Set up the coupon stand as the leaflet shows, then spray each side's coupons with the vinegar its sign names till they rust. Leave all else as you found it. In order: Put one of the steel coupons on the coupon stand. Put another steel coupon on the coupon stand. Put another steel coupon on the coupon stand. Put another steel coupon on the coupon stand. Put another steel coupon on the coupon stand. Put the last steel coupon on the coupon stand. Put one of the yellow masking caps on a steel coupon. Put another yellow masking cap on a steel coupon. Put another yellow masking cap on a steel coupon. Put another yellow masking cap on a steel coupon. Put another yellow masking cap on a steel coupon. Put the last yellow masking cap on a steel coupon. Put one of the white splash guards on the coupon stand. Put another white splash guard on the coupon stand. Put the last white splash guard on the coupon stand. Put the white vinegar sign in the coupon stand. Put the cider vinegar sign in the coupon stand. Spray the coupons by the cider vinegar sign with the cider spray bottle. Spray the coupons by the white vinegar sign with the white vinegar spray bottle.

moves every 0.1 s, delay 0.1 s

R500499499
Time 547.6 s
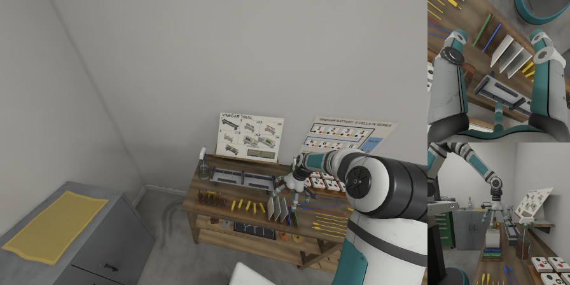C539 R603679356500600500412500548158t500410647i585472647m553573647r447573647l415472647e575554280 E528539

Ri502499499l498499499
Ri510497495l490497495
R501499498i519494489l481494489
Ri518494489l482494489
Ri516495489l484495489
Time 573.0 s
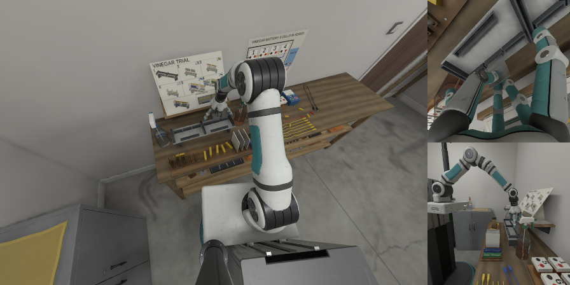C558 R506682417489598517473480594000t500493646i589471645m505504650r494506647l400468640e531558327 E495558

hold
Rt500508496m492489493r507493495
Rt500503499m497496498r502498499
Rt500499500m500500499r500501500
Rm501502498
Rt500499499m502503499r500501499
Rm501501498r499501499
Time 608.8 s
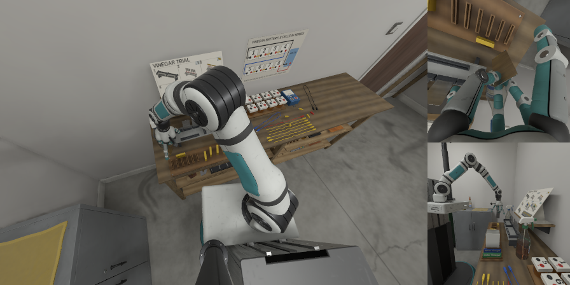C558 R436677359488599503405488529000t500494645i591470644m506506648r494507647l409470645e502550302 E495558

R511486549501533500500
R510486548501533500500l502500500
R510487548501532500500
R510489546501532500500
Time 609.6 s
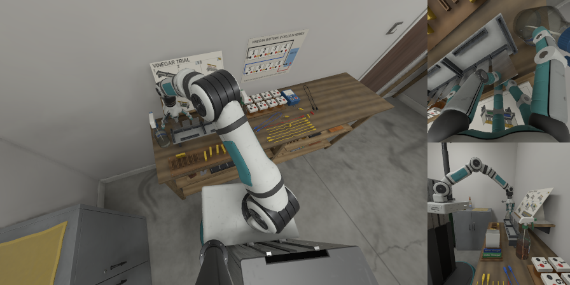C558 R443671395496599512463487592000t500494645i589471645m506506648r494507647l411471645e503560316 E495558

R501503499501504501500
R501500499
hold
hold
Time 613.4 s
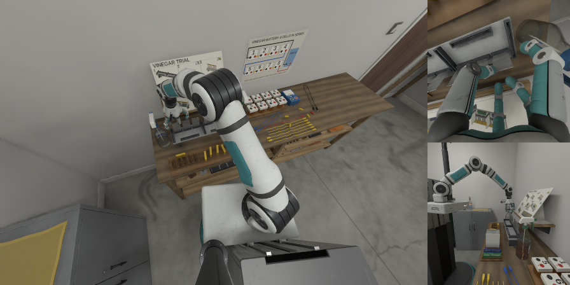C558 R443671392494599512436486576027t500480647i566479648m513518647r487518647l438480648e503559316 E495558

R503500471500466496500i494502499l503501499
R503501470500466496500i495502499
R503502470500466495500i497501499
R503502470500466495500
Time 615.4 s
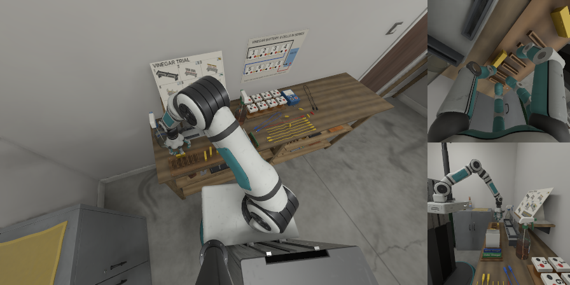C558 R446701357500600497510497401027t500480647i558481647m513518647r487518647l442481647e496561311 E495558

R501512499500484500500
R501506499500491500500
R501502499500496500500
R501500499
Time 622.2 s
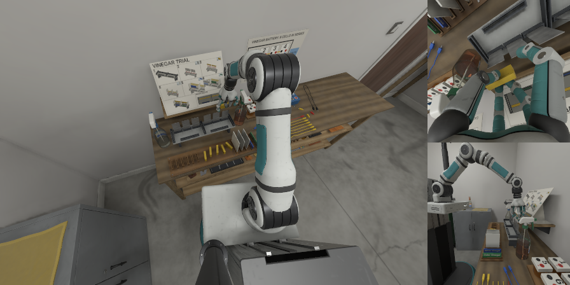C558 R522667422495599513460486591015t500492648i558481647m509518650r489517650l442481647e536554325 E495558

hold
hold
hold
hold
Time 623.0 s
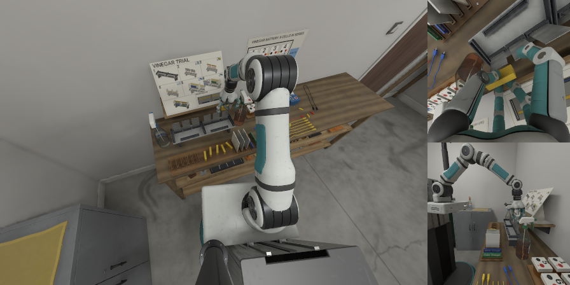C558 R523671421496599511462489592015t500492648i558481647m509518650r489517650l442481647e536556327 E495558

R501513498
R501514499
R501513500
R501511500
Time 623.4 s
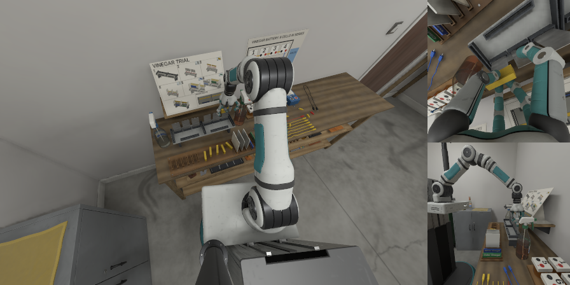C558 R523676420497600509461490591015t500492648i558481647m509518650r489517650l442481647e536558329 E495558

R501507499
R501502499
R501500499
hold
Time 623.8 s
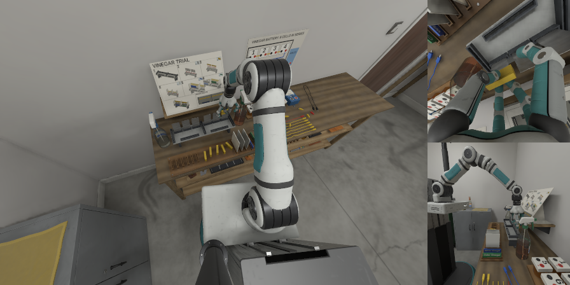C558 R523680420497599510461490591015t500492648i558481647m509518650r489517650l442481647e536560330 E495558

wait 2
Rt500496500m506499500r497501500
Rr496501500
Rr495500500
Rt500496500m505500500r497501500
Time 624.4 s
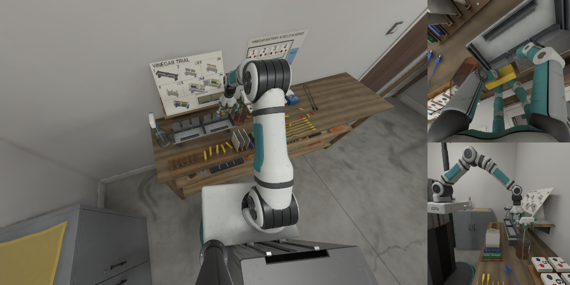C558 R523680421497599510461490591020t500489648i558481647m513518650r487517650l442481647e536560330 E495558

Rt500496500m504501500r499503500
Rt500496500m503502500
Rt500496500m501503500r500503500
Rt500495501m499504500
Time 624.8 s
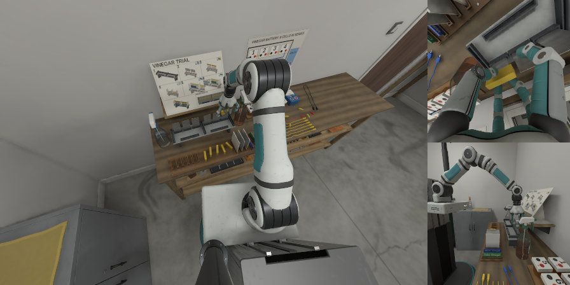C558 R523680421497599510461490592028t500484648i558481647m517519650r485519650l442481647e536560330 E495558

Rt500496500m499502499
Rm498500499r500501499
Rt500499499r500500499
Rm498498499
R501497499t500500499m498497498r502498498
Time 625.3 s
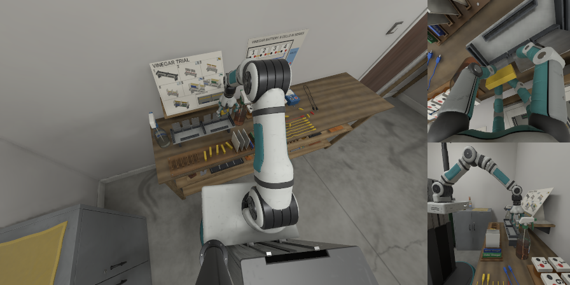C558 R523680421497599509461490591031t500480648i558481647m515521649r485521649l442481647e536560330 E495558

R501489499m498497498
R501480498500498500500
R498474493500492499500
R494476486500485499500
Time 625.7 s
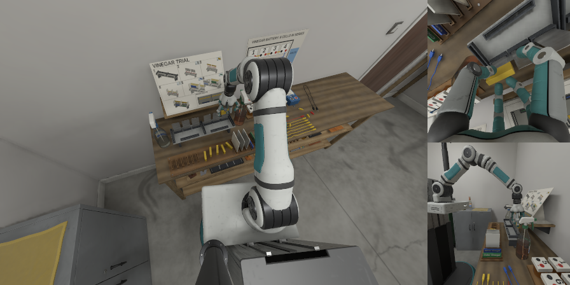C558 R522675420497599510460490591027t500480647i558481647m513518647r487519647l442481647e536558329 E495558

R488493474499481499500
R483513463499479499500
R480523458499479499500
R480524457499479500500
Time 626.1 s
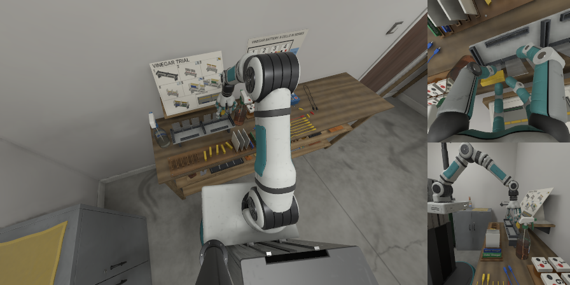C558 R517673410496600508438491578027t500480647i558481647m513518647r487519647l442481647e534552323 E495558

R481524457499479500500
R481524457499479499500
R480523458499479499500
R480523458499479500500
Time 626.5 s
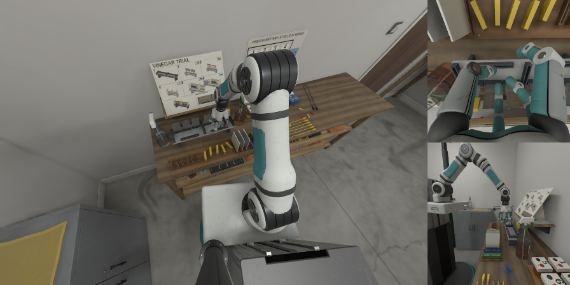C558 R508684392495600505417493555027t500480647i558481647m513518647r487519647l442481647e530549319 E495558

R480524457499479500500
R480524457499479499500
R480523458499479499500
R480523458499479500500
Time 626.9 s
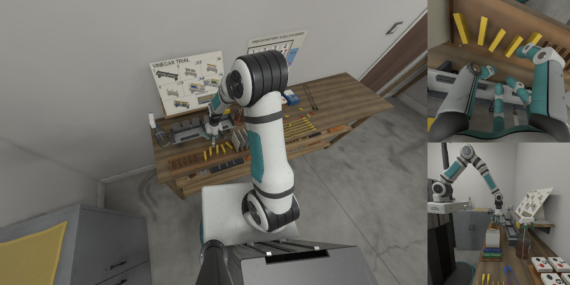C558 R499694375495600503404495526027t500480647i558481647m513518647r487519647l442481647e524549317 E495558

R481523458499480500500
R482522460500481500500
R486517470500485500500
R491510480499490500500
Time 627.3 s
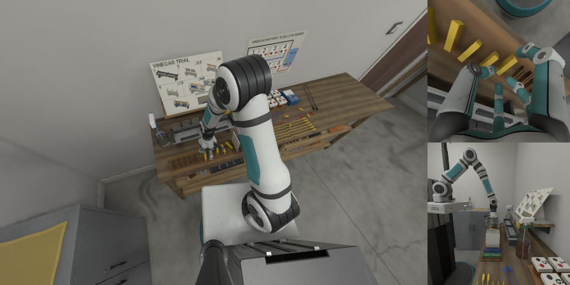C558 R490704357496600501400496496027t500480647i558481647m513518647r487519647l442481647e516551315 E495558

R496504489499495500500
R499502495500498500500
hold
R501499499
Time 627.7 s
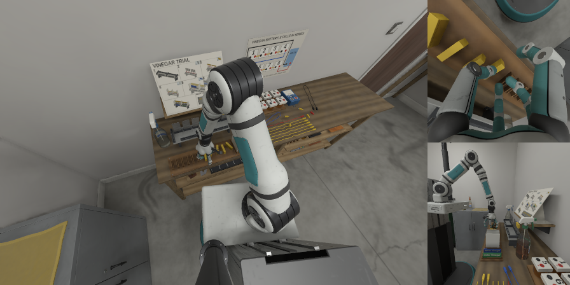C558 R488707352496600499401496486027t500480647i558481647m513518647r487519647l442481647e513553315 E495558

hold
hold
R502505499
R502512500500500501500
R502516500
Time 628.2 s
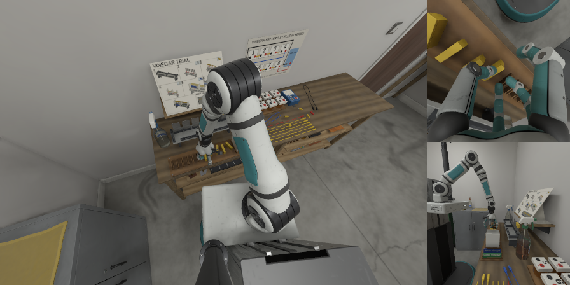C558 R488709352496600500401496486027t500480647i558481647m513518647r487519647l442481647e512553316 E495558

R502516500
R501515499
R501512498
R501506499
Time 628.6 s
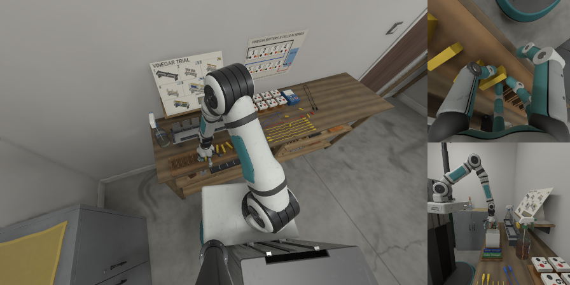C558 R488716352496600499401496486027t500480647i558481647m513518647r487519647l442481647e510558320 E495558

R501502499
hold
hold
Rt500504500m498498500r502498500
hold
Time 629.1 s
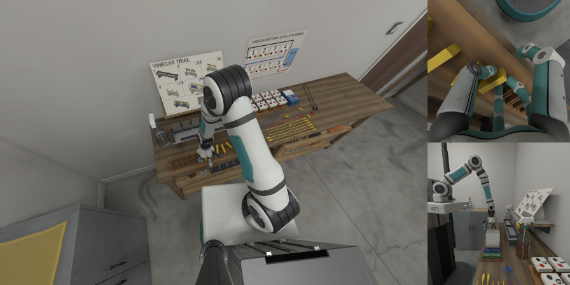C558 R488718352496600499401496486027t500480647i558481647m513518647r487519647l442481647e510560321 E495558

Rt500505500m498498500r501498500
Rt500505500m499498500r501497500
Rt500505500m499497500r501497500
Rt500505500m499497500r502498500
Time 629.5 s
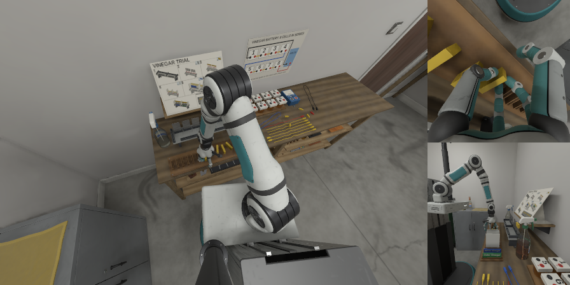C558 R488718352496600499401496486020t500486647i558481647m511516647r488516647l442481647e510560321 E495558

Rt500505499m498498500r502498500
Rt500505499m498498500r502498500
Rt500505499
Rt500505499m499497500r501497500
Rt500507498
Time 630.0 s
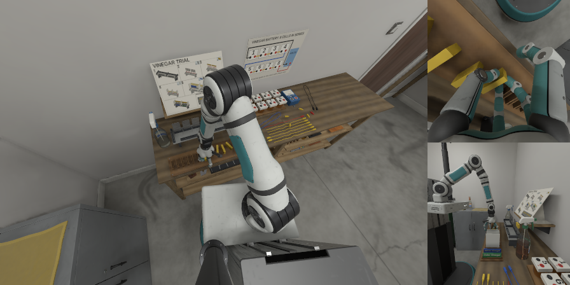C558 R488718352496600500401496486016t500490648i558481647m510515648r489516648l442481647e510560321 E495558

Rt500509495m500497500r500496500
Rt500511494m500496500
hold
R501498499
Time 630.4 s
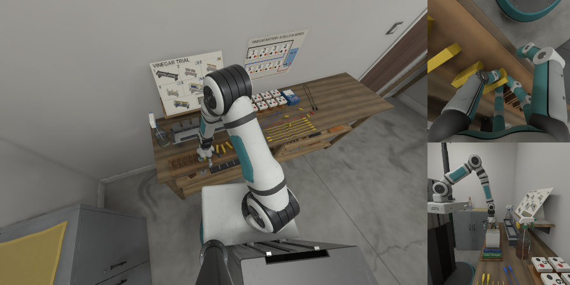C558 R488717352496600500401496486016t500492647i558481647m511516650r489517650l442481647e510559321 E495558

R501491499
R501482501500503500500
R503472508501511500500
R506466517501519501500
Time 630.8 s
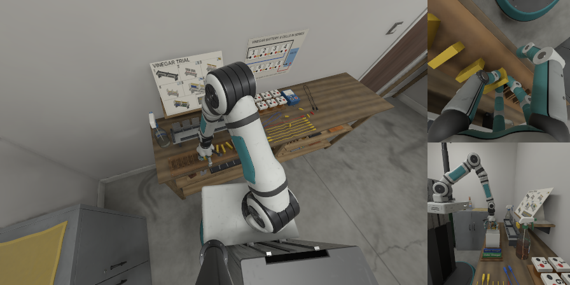C558 R488712352496600500401496490016t500493647i558481647m511517651r489517650l442481647e511557319 E495558

R508467529501524502500
R510471538501525502500
R511473542502525502500
R511473542502525502500
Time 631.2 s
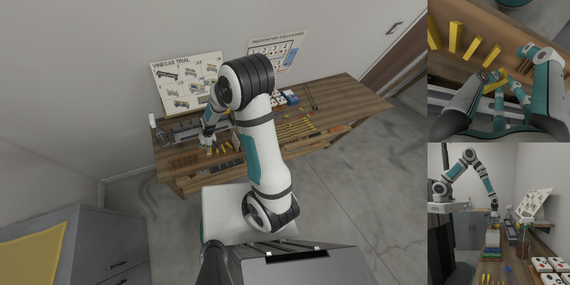C558 R491701364494600503402493520016t500493647i558481647m511517651r489517650l442481647e518550316 E495558

R510472542501524502500
R510473542501524502500
R511474543502525502500
R511473543502525502500
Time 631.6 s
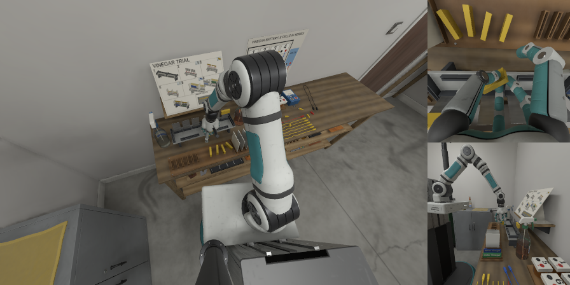C558 R495688385493599508419490557016t500493647i558481647m511517651r489517650l442481647e524549316 E495558

R510473542502525502500
R510473542502525502500
R510473541502524502500
R510475539502522502500
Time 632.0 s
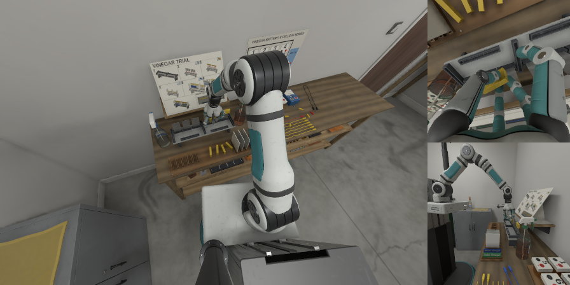C558 R500677403494599513446486583016t500493647i558481647m511517651r489517650l442481647e527550319 E495558

R508481529501517502500
R506487518501512501500
R503492509501506500500
R502496504501502500500
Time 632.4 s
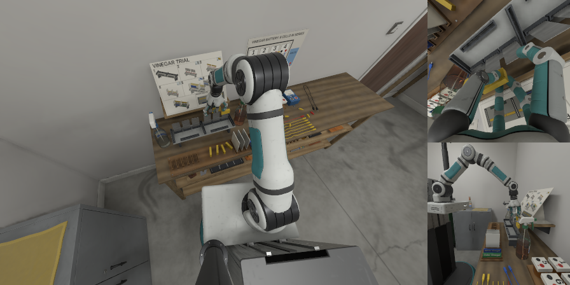C558 R502670415495599515467484593016t500493647i558481647m511517651r489517650l442481647e528553322 E495558

hold
hold
R501499498500500500500
hold
R501500499
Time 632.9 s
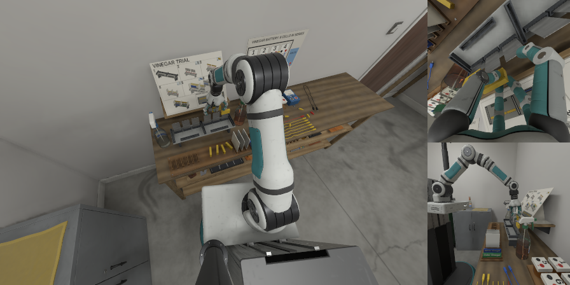C558 R503669415495599516467484593016t500493647i558481647m511517651r489517650l442481647e529553322 E495558

R501503498502501501500
R501507497504502501500
R501509497504502501500
R501511497
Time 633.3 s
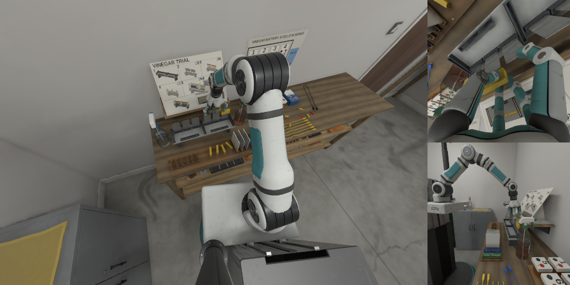C558 R502671415495598519469480593016t500493647i558481647m511517651r489517650l442481647e528552322 E495558

R502513499501501500500
R502514499
R501513499
R501511499
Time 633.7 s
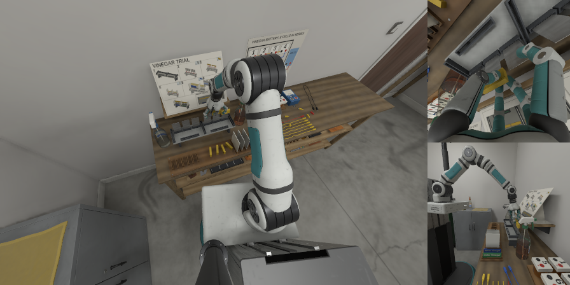C558 R503677415495598520470479593016t500493647i558481647m511517651r489517650l442481647e528554323 E495558

R501507499
R501502499
hold
hold
Rt500496500m503501500r497501500
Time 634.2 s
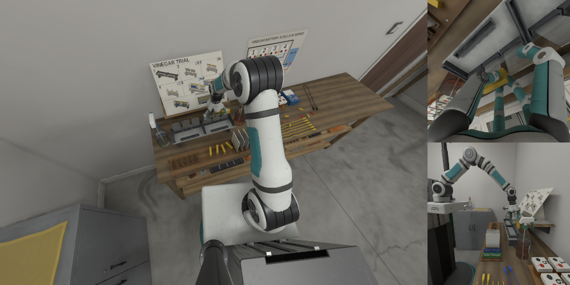C558 R502680415495598521470479593016t500493647i558481647m511517651r489518650l442481647e527555325 E495558

Rm504500500r496500500
Rt500496500m505500500r495500500
Rt500496501m505500500r495500500
Rt500495501m502502500r498502500
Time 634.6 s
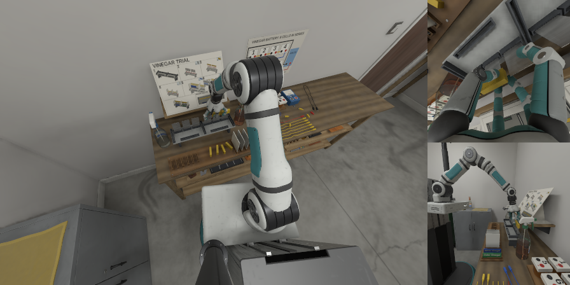C558 R503680415495598520470479593022t500489647i558481647m515517651r485518650l442481647e527556325 E495558

Rt500496500m500503500r500503500
Rt500496500m500504500r501504500
Rt500496500r500503500
Rt500496500m501503500
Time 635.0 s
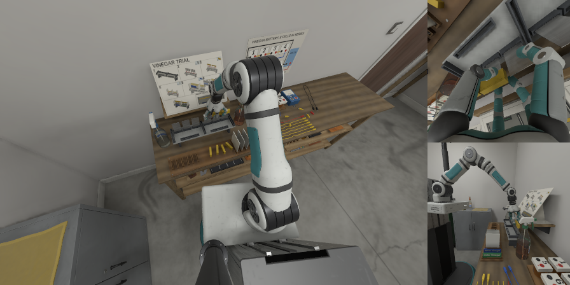C558 R503680415495598520470479593029t500484647i558481647m516520651r484521650l442481647e527556325 E495558

Rt500497499m500501499r500500499
hold
Rm499499499r501499499
Rm499499499r501499499
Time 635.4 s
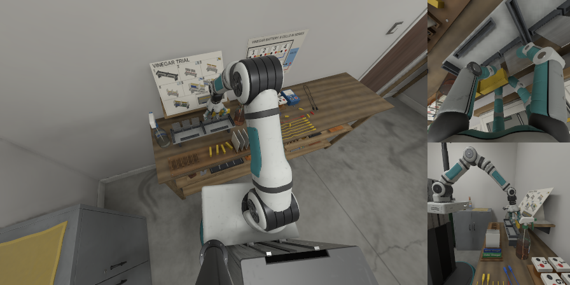C558 R503680415495598520470479593032t500480647i558481647m516522650r484521649l442481647e527556325 E495558

Rm499499499r501499499
Rm499499499r501499499
Rm499499499r501499499
R501498499m498498498r501498498
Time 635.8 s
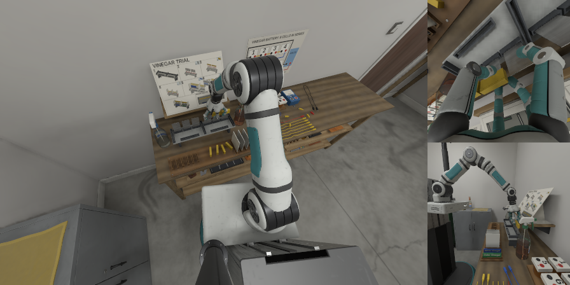C558 R503680415495598520470479593030t500480646i558481647m515520649r485520648l442481647e527556325 E495558

R501489499
R501477499500501500500r501499499
R501464499499508501500
R501455497498516502500
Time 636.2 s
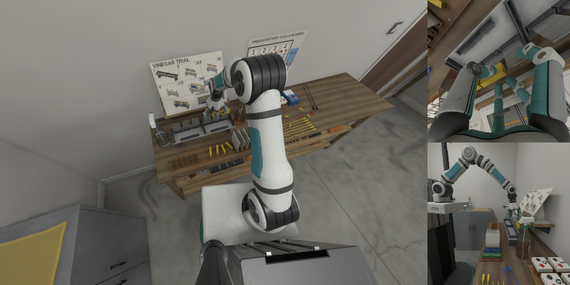C558 R503674415495598520472479594027t500480646i558481647m513519647r487518647l442481647e528554323 E495558

R500453489497523502500
R498458478496528502500
R496476462496529502500
R494494451497527502500
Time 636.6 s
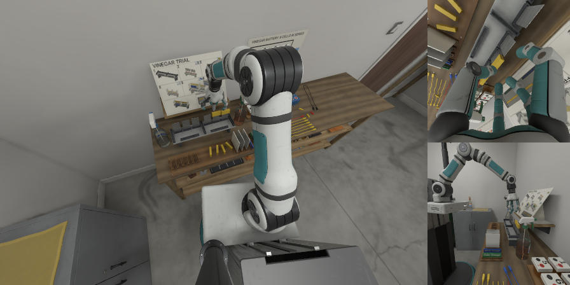C558 R502656408499599517507483598027t500480646i558481647m513518647r487518647l442481647e529546314 E495558

R493504446497525501500
R493506445497524501500
R494507445497524501500
R494508446498525501500
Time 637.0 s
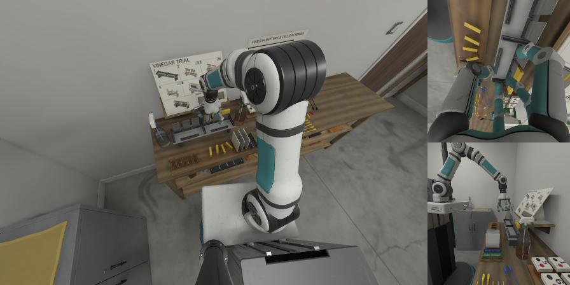C558 R498658386503599513543487589027t500480646i558481647m513518647r487518647l442481647e529538301 E495558

R495514452498526500500
R496521460498525500500
R497528474499523500500
R499531485499520500500
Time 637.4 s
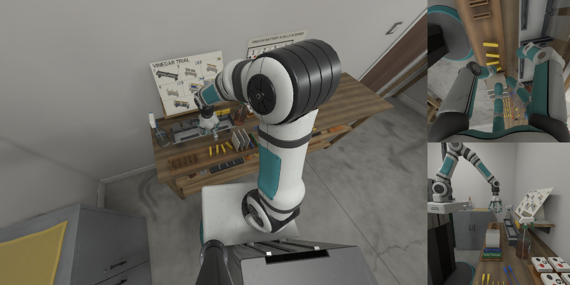C558 R496664369506599510569488571027t500480646i558481647m513518647r487518647l442481647e529535294 E495558

R500534493499518500500
R501535497500517500500
R501535499500516500500
R501535499500515499500
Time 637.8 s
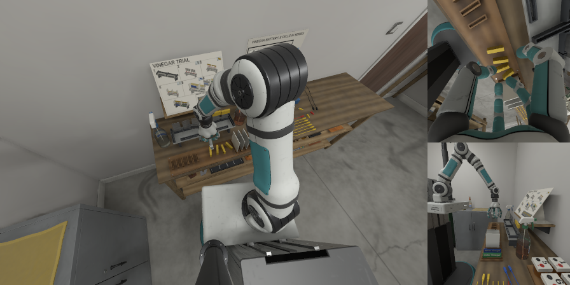C558 R495680364510599506588488546027t500480646i558481647m513518647r487518647l442481647e523540301 E495558

R501535499500515499500
R501535500500516500500
R501534500500516500500
R501533499500515500500
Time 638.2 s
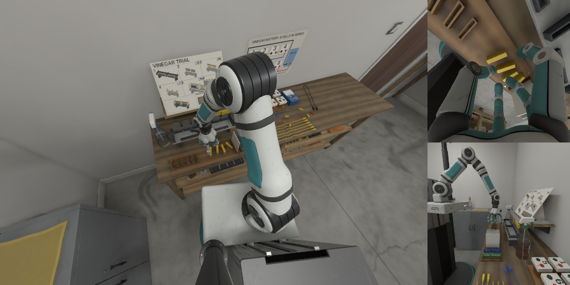C558 R496696364512599503596488524027t500480646i558481647m513518647r487518647l442481647e517548312 E495558

R501528499501513500500
R501521499501510500500
R501512499500506500500
R501505499
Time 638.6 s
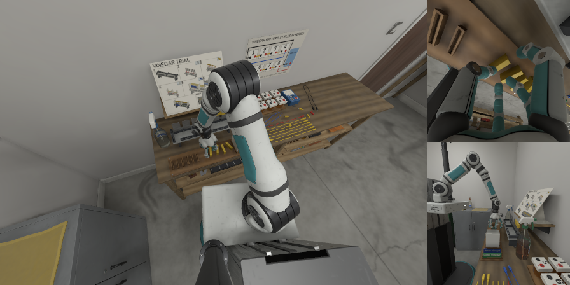C558 R496707364513599501599487507027t500480646i558481647m513518647r487518647l442481647e513556319 E495558

R501501499
hold
hold
R501505499
R501512499
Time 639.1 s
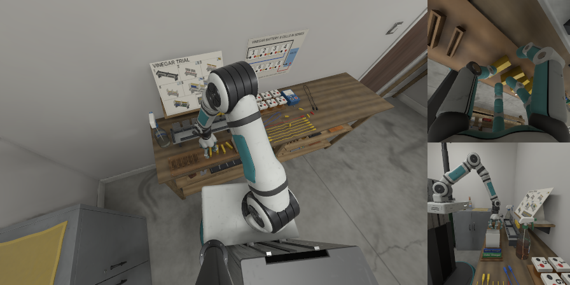C558 R496708364513599501599487506027t500480646i558481647m513518647r487518647l442481647e512557320 E495558

R500516499
R500517499
R501515499
R502512499
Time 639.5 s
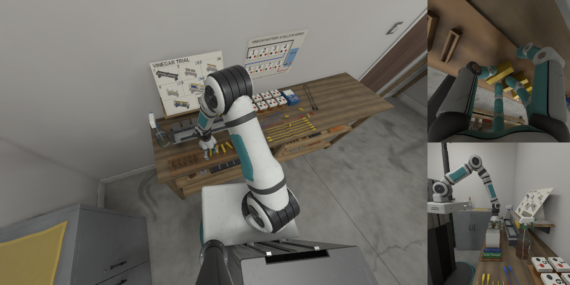C558 R495715364513599501599487506027t500480646i558481647m513518647r487518647l442481647e510561323 E495558

R501506499
hold
hold
hold
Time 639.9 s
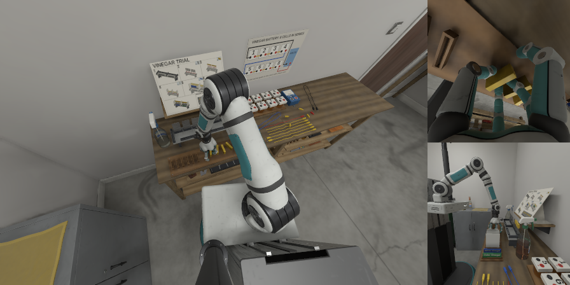C558 R495718364513599501599487507027t500480646i558481647m513518647r487518647l442481647e509564325 E495558

Rt500505500m499498500r502498500
hold
Rm499498500r502498500
Rt500505500m498498500r501498500
Rt500505500m498498500r501497500
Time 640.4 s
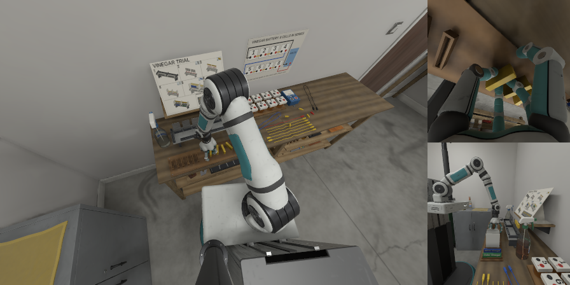C558 R495718364513599501599487507021t500485646i558481647m512517647r488517647l442481647e509564325 E495558

R501499499500501500500m498498500r501497500
Rt500505499m499498500r502498500
Rt500505499m499497500r502498500
Rt500505499
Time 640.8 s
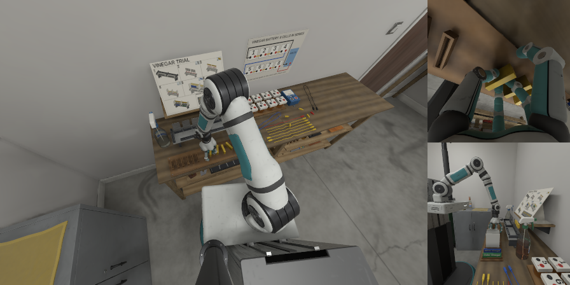C558 R495718364513599501599487506017t500488647i558481647m511516647r489515647l442481647e509564325 E495558

Rt500505499m500497500r501497500
Rt500506498m500496500
Rt500507497r500496500
Rt500510495m501496500r499496500
hold
